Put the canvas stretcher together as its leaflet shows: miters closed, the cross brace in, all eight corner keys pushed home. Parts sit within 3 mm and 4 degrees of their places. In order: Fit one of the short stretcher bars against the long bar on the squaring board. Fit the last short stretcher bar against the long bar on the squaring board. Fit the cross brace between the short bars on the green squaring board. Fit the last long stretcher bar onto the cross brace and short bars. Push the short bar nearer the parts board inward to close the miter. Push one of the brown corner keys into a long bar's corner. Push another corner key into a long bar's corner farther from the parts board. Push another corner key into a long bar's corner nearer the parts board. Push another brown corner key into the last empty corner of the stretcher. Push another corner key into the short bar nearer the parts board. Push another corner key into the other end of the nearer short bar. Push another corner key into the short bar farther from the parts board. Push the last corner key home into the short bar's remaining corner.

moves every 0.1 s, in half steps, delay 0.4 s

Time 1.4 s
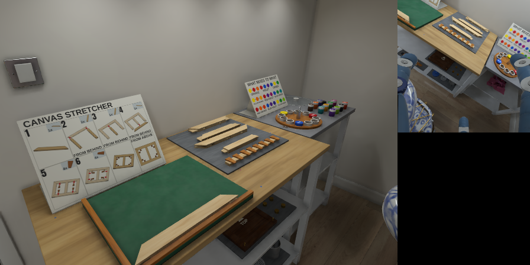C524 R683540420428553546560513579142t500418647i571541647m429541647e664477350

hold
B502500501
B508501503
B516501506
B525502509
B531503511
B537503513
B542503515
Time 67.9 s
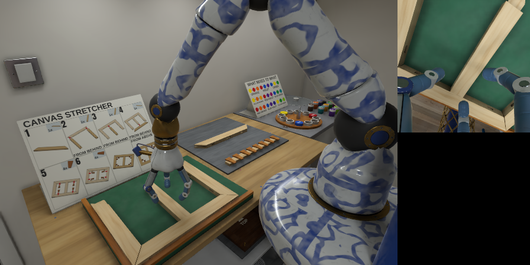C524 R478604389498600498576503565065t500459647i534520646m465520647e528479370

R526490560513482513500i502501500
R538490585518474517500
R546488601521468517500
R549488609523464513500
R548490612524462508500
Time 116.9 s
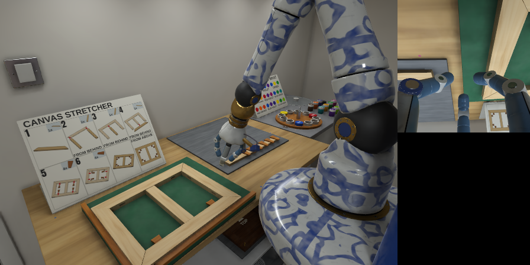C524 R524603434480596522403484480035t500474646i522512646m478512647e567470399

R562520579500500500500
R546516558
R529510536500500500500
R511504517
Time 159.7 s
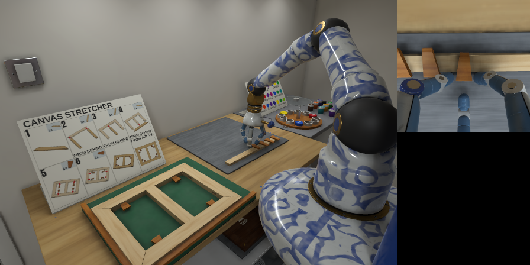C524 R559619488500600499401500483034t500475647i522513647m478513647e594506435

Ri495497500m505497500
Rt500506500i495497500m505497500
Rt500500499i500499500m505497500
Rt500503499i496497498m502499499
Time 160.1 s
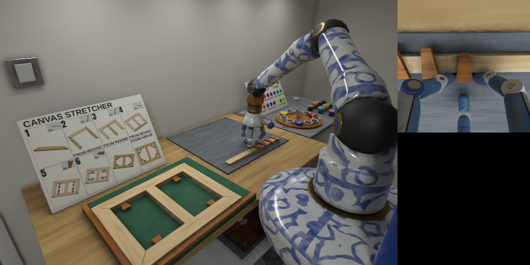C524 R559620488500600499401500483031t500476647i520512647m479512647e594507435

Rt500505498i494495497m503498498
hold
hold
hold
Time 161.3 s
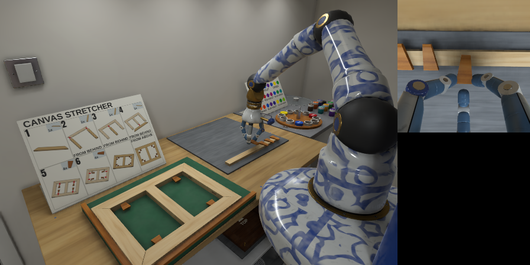C524 R557613486499600504402500480021t500480647i517512647m487507645e594501432

R434484397514456500500
R434490397508456497500
R433496400502454496500
R433500400501452494500
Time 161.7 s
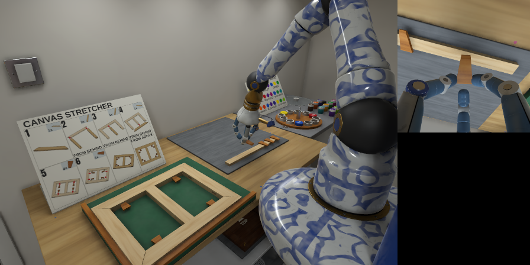C524 R545604468491597524410502457021t500480647i517512647m487507645e589482418

R433504400501452494500e464490478
R433506400498454494500
R436510404496458491500
R435512406494460487500
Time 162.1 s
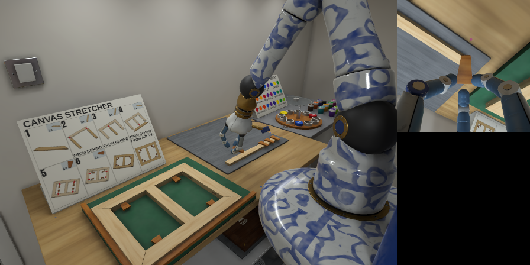C524 R530601447484595526430508429021t500480647i517512647m487507645e575472405

R435518409489462483500i497493498
R438522414484466479500
R441526419480468477500
R447530427480472477500
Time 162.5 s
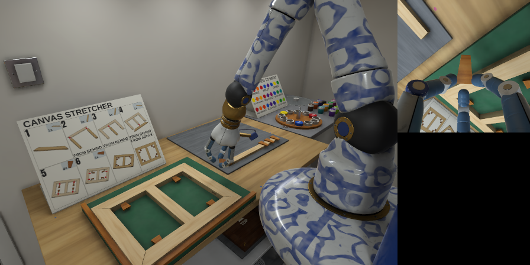C524 R515603425483597520458511410021t500480647i517512647m487507645e567471401

R464532454487484484500
R482528476493492493500
R494516492
hold
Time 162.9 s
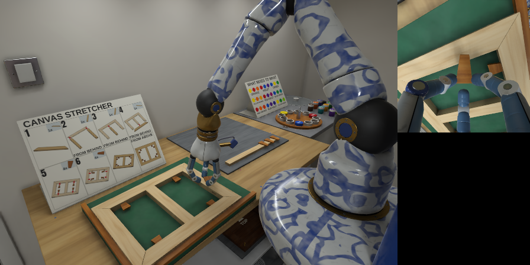C524 R502608406496600505483504401021t500480647i518511647m487507645e557480410

hold
hold
R498512504500504500500
R497522507502506499500
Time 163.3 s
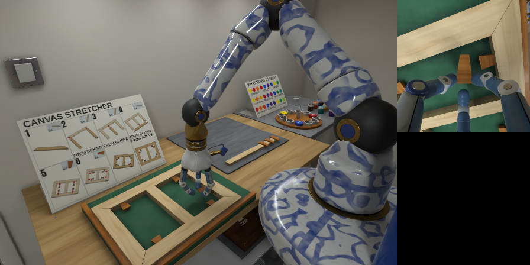C524 R498613401501600500490500401021t500480647i518511647m487507645e550489415

R501524504
R507520503
R507512503
R507506503
R506502501
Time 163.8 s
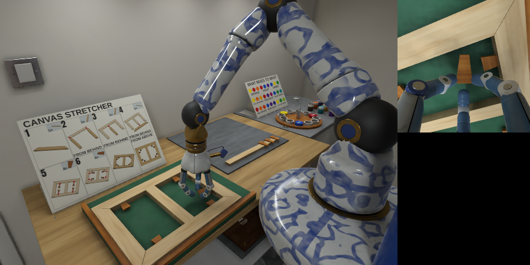C524 R498615402502600500487500401021t500480647i518511647m487507645e548490416

R506500501
R504502502
R504504502
R504502502
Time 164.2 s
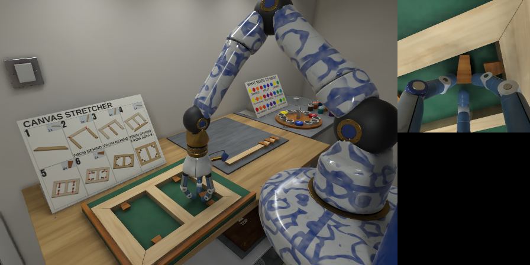C524 R499619403502600500487501401021t500480647i518511647m487507645e547491416

R507498503
hold
hold
hold
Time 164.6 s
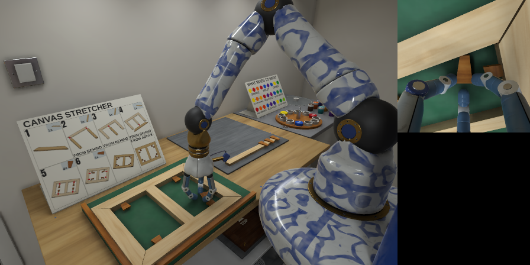C524 R500619403502600500487501401021t500480647i518511647m487507645e547491416

R496500498
R492498496
R491492497i495494497
R491484497
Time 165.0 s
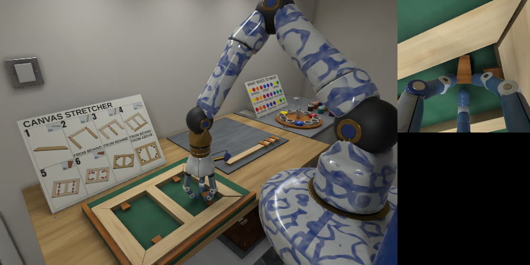C524 R501619403502600500487501401021t500480647i518511647m487507645e548491416

R493474497
R497470499e518488498
R500480500e513494501
Re504498502
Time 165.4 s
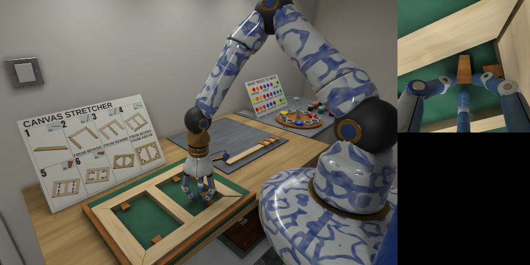C524 R500618403502600500487501401021t500480647i518511647m487507645e547491416

hold
R500500500
R500500500
R503510501500496500500
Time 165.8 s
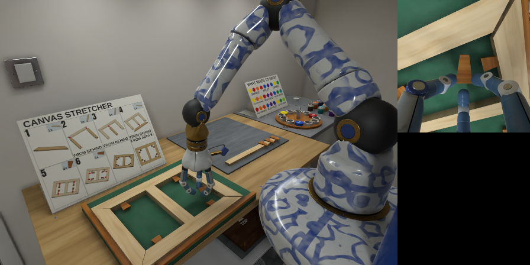C524 R499613402502600500487501401021t500480647i518511647m487507645e550489415

R506522501502494499500
R506522501
R506516501500498500500
R507508503
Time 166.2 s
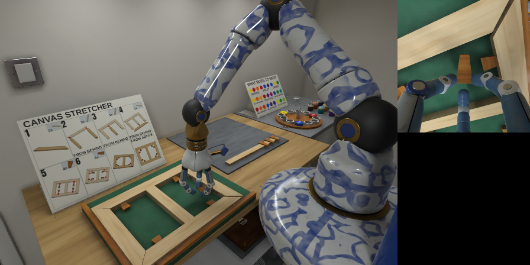C524 R499613402502600500487501401021t500480647i518511647m487507645e550489416

R506504506
R505502504
R506502501
R506502501
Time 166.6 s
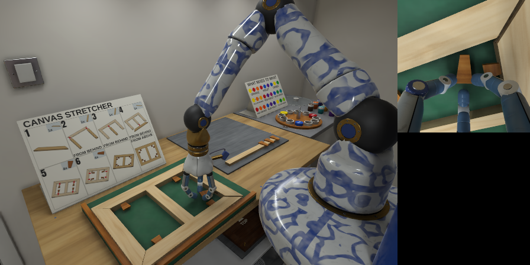C524 R500618403502600501490501400021t500480647i518511647m487507645e548491416

R504504502
R503504501
R503504501
R506502501
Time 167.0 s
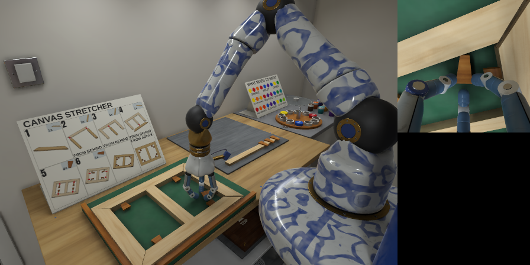C524 R501618403502600501490501400021t500480647i518511647m487507645e548491417

R507500503
R504498502
hold
hold
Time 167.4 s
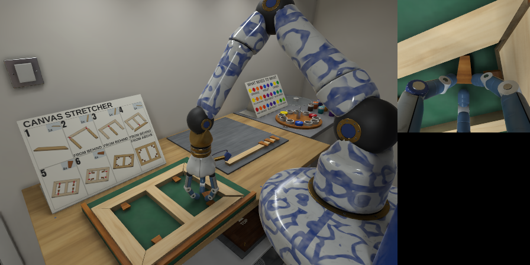C524 R502619404502600501490501400021t500480647i518511647m487507645e548491417

R502498503500498500500
R506498506
R511498505500498500500
R511498505
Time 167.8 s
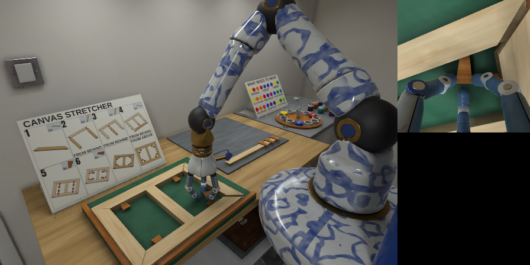C524 R503619404502600501490501400021t500480647i518511647m487507645e549491417

R507500503
R503500501t500503499i497495498
Rt500501500i499498500
R500496500t500499500i501500500
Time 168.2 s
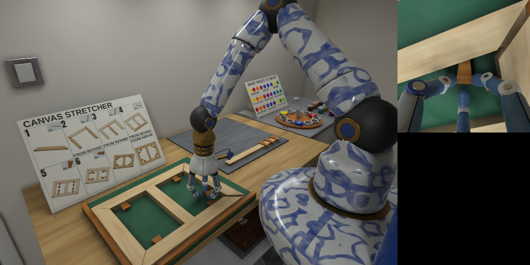C524 R504619405502600501492501400021t500480647i518511647m487507645e550490417

R500490500t500499500i501501500m499501500
R500486500501500497500t500498499i502501499m498501500
R499486498507496488500t500498499m497502500
R498488497513492477500t500497500i502501500m496502501
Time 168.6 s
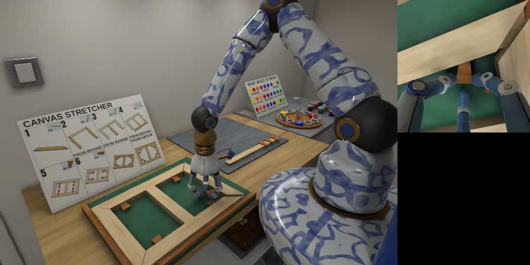C524 R505619405502600501492501400022t500479648i518511648m487507645e550490417

R498488497516490470500t500499500i501500500m495503501
R502492499518488469500
R504496499518488469500m497502501
R506498498519490471500
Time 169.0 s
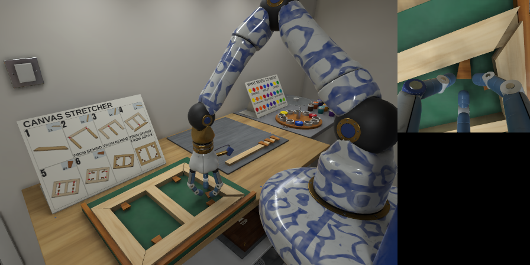C524 R505616405508600504494505400026t500477647i520512647m485508645e550489416

R507502500519490471500
R504504499516490473500e450534483
R502504499509494482500
hold
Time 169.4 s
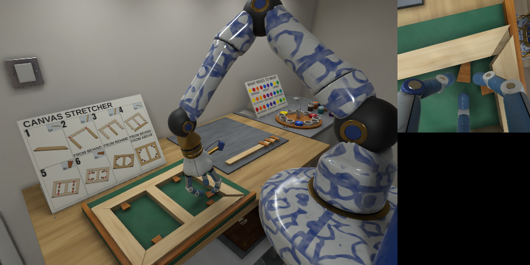C524 R506614405529594518505518402031t500476647i521512647m481511646e539492411

R503500501
hold
hold
R499502503501498502500
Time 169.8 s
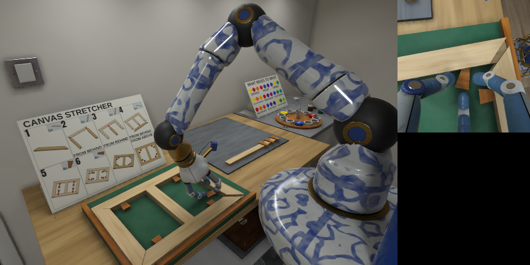C524 R507614406543586529514525404031t500476647i521512647m480511646e529497407

R501506504
R502508503500498500500
R504508502
R507502500
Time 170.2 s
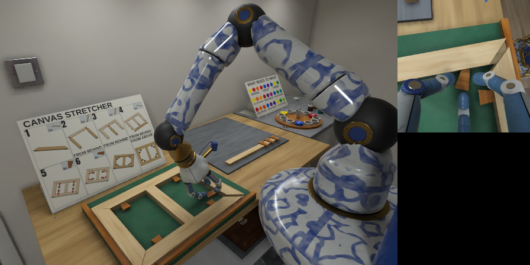C524 R507614406542586529514525404031t500476647i521512647m480511646e529497407

R512494497
R516494494
R514496496
R513496498
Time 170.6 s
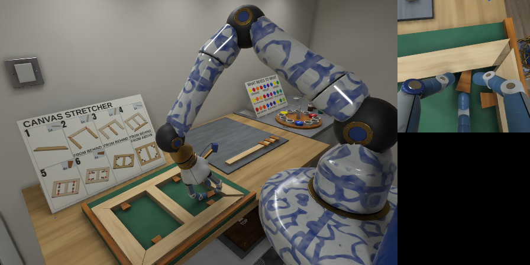C524 R508616407542586530515525405031t500476647i521512647m480511646e529498408

R512496499
R512498499
R510498501
R507498503
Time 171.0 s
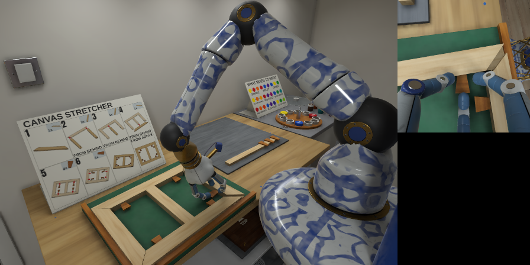C524 R511615406542586530515526405031t500476647i521512647m480511647e530496407

hold
R500500500
hold
hold
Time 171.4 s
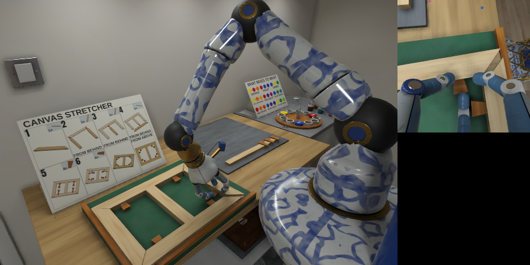C524 R513614406542586530515526405031t500476647i521512647m480511647e531495407

R499494498
R498488497
R498478497
R499472498t500498500i501500500m498501500
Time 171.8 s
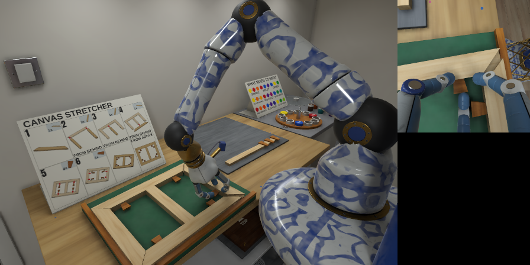C524 R513614406542586530515525405031t500476647i521512647m480511647e532495407

R504476507501502509500
R517484522500508522500
R536482546499516539500
R553476565498524552500e624422492
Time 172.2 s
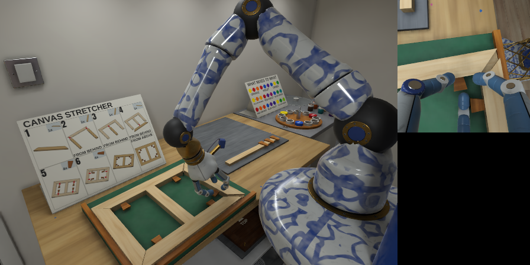C524 R513611405542586530515525404031t500476647i521512647m480511647e533493406

R567472578497532557500e635426479
R572474586498538554500
R572480589498542547500
R573484591498544540500
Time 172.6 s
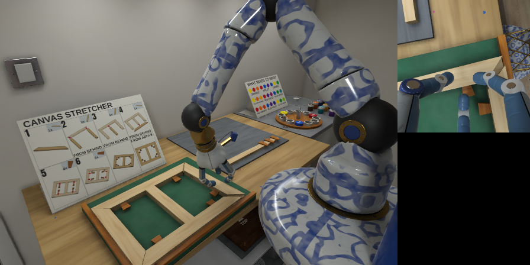C524 R517607412525593527501528404034t500474647i521512647m478513647e544483406

R572488594498548530500
R572492594500552522500
R570498595500554514500
R570502595501554512500
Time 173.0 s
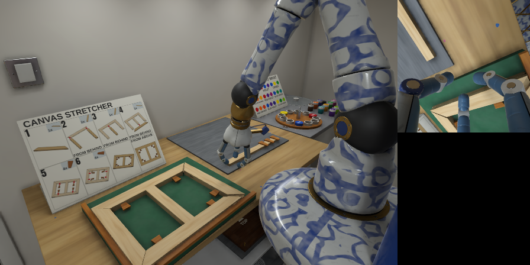C524 R532603431495597523463519409034t500474647i522512647m478513647e570470401

R572506597499552513500
R570510595497548514500
R570516590494544513500
R568522587493540514500
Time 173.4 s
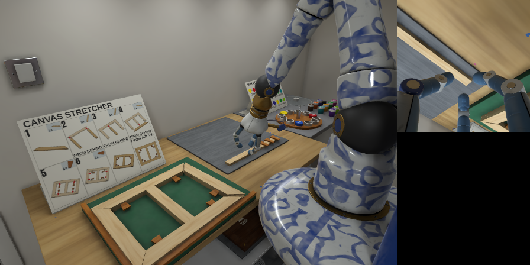C524 R548602451489596525429510431034t500474647i522512647m478513647e582471403

R563526583491536518500
R556524573489530517500
R544520555492522513500
R525514534496512508500
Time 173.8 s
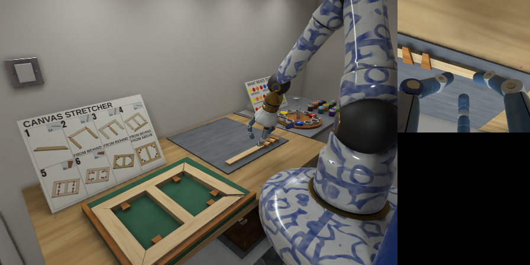C524 R563605471488596525408500460034t500474647i522512647m478513647e596478412

R511506517499506503500
hold
hold
R499500498
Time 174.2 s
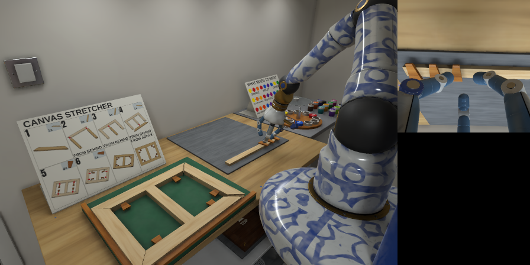C524 R574611484482596521403487479034t500474647i522512647m478513647e612492419

R499504496
R496518479
R491532465
R494534473
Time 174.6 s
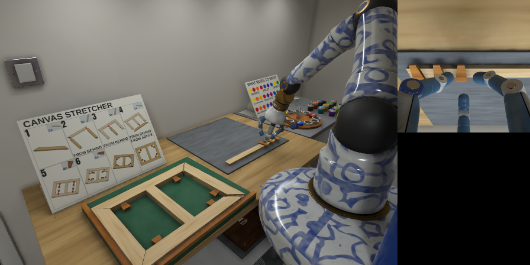C524 R575611485482596521403486481034t500474647i522512647m478513647e614494420

R496528491
R498518501
R497508502
R493502507e505510504
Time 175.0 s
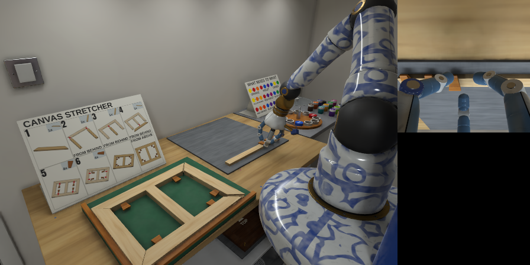C524 R574616480482596521403486481034t500474647i522512647m478513647e612493421

R491498511e502510506
R492498513
R491500508
R496500505
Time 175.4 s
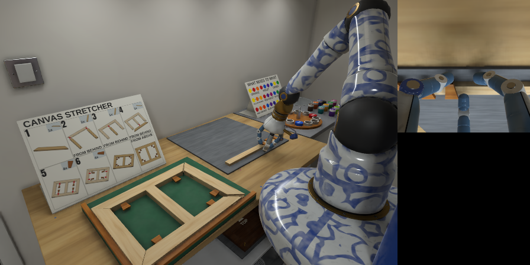C524 R573619480482596521403486481034t500474647i522512647m478513647e610495423

R498498501
R501488497
R503478501497500499500
R498480518489500491500
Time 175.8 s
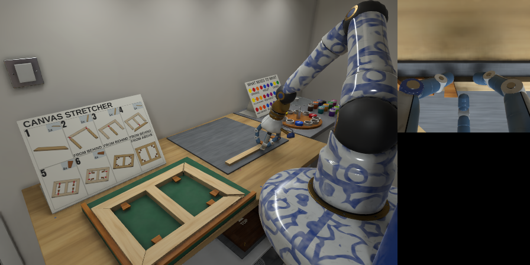C524 R571619483483596521403487481034t500474647i522512647m478513647e610497424

R491492537478500481500
R487504545473500477500
R489510541473500477500
R492512524483500485500
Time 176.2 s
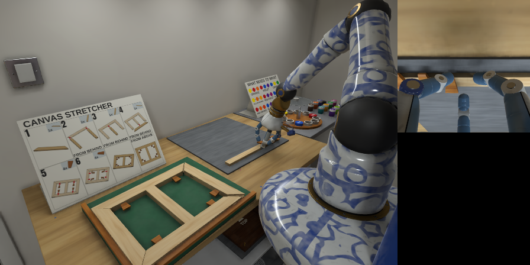C524 R572616483484597519403487482034t500474647i522512647m478513647e611496423

R496514508
R498508497
R495502496
R495500496
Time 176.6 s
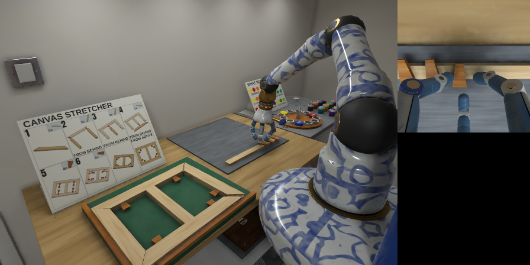C524 R570617491499600500402499482034t500474647i522512647m478513647e603505432

R497500495
R499498498
hold
R501494504
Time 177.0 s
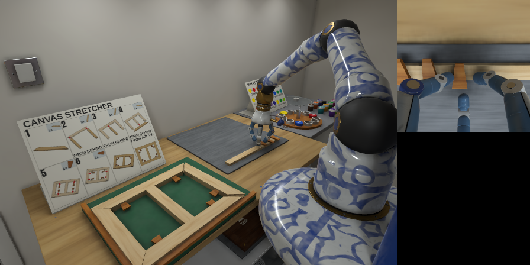C524 R569619491500600500402500482034t500474647i522512647m478513647e600507434

R502488511
R498490516
R493496519
R493498514
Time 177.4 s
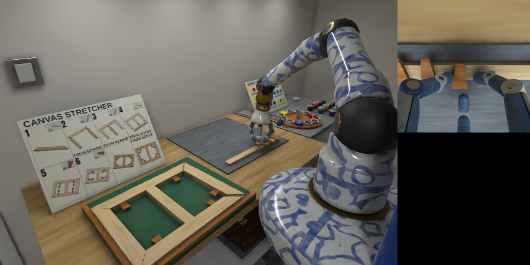C524 R569618491500600500402500482034t500474647i522512647m478513647e600507433

hold
hold
hold
R497506502500502500500
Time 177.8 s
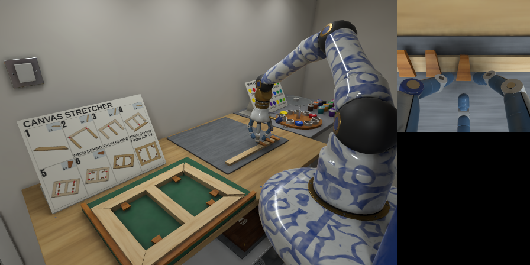C524 R568617494500600500402500483034t500474647i522512647m478513647e599508434

R495512503
R497514502500502500500
R500512500
R500510500
R500506500
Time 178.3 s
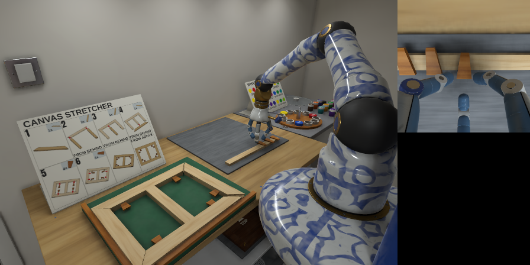C524 R568617495500600500401500483034t500474647i522512647m478513647e599509435

hold
Rt500503500i497498500m502499500
Rt500509500i495497500m507496500
Rt500506500i495497500m504498500
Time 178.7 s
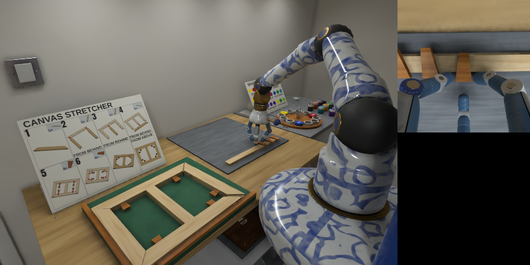C524 R567620495500600500401500484034t500474647i522512647m478513647e598510436

Ri497499500m505497500
Rt500502499i497498499m501499500
Rt500505498i494495497m504498498
hold
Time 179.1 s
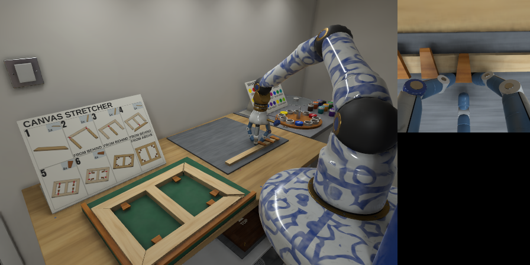C524 R567620495500600500401500484027t500479647i519511647m482511647e598510436

Rt500505498m503498498
hold
hold
R498484501
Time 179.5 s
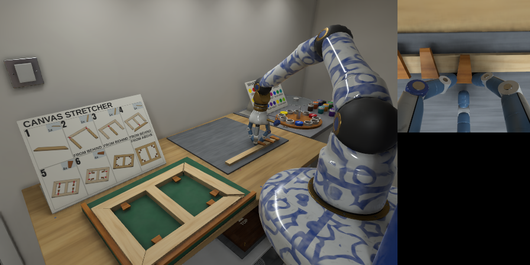C524 R567620495500600500401500484023t500480647i518512647m485509646e598510436

R496470498501498502500
R486458486507492503500
R469450472514482503500i496494497
R450450450524468503500
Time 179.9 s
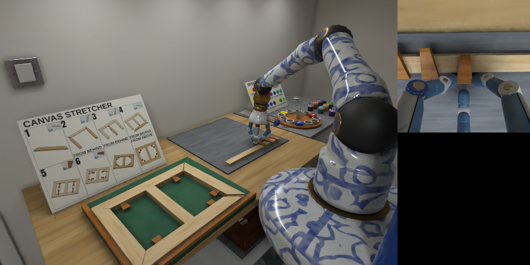C524 R567620495500600500401500484021t500480647i517512647m487507645e598510436

R433456429531456503500e487414444
R426464417529448500500e473422446
R422472415525444498500
R421482418518442495500i497493498
